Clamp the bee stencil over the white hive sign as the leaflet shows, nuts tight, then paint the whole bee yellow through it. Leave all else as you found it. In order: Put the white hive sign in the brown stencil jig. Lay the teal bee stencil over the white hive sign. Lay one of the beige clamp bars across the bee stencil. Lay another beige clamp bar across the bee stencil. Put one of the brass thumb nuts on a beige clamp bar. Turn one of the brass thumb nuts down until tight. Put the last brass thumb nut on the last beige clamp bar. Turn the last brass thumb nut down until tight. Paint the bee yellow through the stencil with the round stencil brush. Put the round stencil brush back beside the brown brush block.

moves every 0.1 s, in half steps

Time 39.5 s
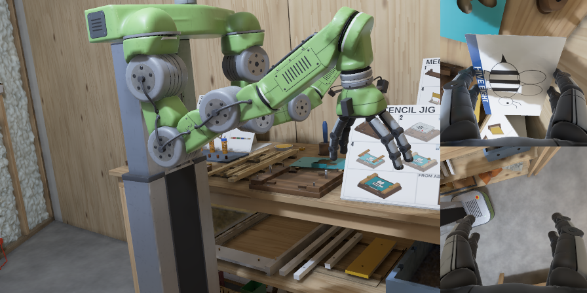C512 R569556466515598511562499422126t518426647i518574647m482574647r482426647e499528492 L629569668527594519523475594125t518572647i518430647m482430647r482571647e556547619

R498468499e502470499 L498466499e500468500
R498468499e502468501 L496466499e500470500
R496468501e502470501 L496468499e500470500
R496468501e502470501 L496466499e500470500
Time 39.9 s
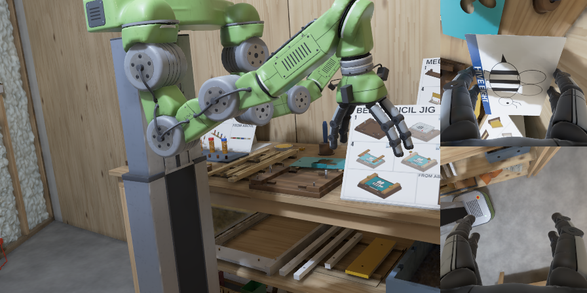C512 R570549466515598511562499422126t518426647i518574647m482574647r482426647e499522492 L629562668527594519523475594125t518572647i518430647m482430647r482571647e556541619

R496468499e502470499 L496466499t500484504i500525504m500526504r500468505e500470500
R496472499e502472501 L496468499e500472500
R496482499e500482500 L496480499e498478499
Re502496499
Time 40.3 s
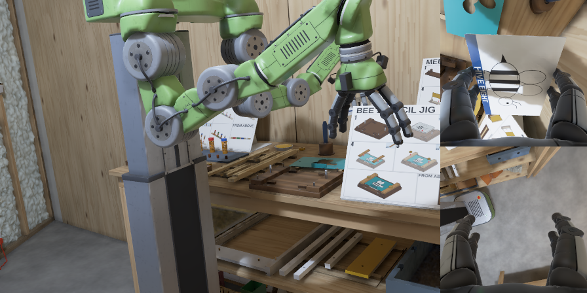C512 R569544466515598511562499422126t518426647i518574647m482574647r482426647e499516492 L629557668527594518523475594125t518572647i518430647m482430647r482571647e556535619

Re502500501 Le500498500
hold
hold
R498500499
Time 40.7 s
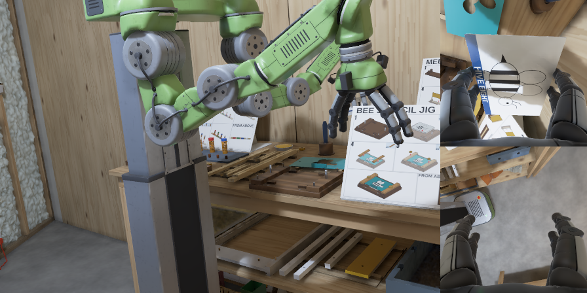C512 R570544466515598511562499422126t518426647i518574647m482574647r482426647e499516492 L629557668527594518523475594125t518571647i518430647m482430647r482571647e555535619

B499499503
B498497511
B495493523
B492490535
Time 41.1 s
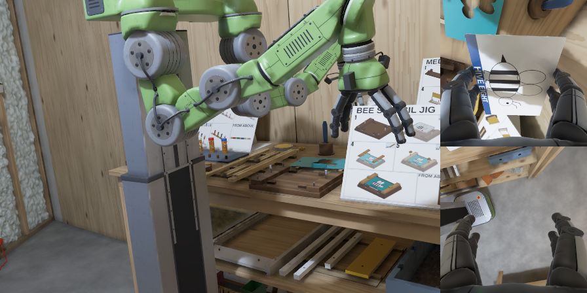C512 R572544468514598511564499424126t518426647i518574647m482574647r482426647e500516492 L625557672526595519520475595125t518571647i518430647m482430647r482571647e552535621

L494494500499500498500 B490487546
B488484556
B487481565
B485479572
